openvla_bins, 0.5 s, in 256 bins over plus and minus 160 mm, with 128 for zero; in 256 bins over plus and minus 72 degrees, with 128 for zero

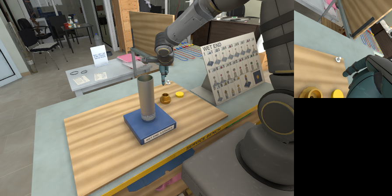R 82 -91 732, 8 83 55, 20 -56 81, 48, tips 13 -2 105, 13 81 105, 6 36 62. Base. Camera 1273, -7 -83 -56

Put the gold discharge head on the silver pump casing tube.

132 146 146 128 124 125 152 128 128 128 128 128 128 128 128 128 128 128 128
